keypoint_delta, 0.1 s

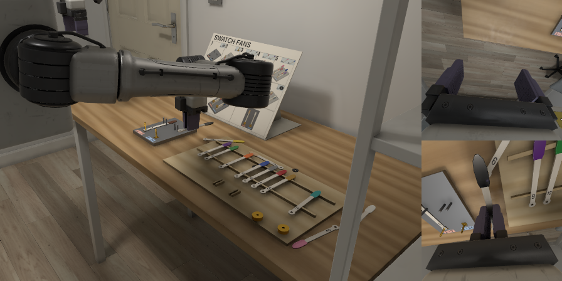R -57 465 1060, -2 100 -3, 59 -1 -81, 9. L -461 234 1339, 0 100 0, 63 0 -78, 94. Base. Camera 538, 0 44 90, 100 0 0

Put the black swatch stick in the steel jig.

R450500535506500496497500511 L500500500500500500500500500 B500500500
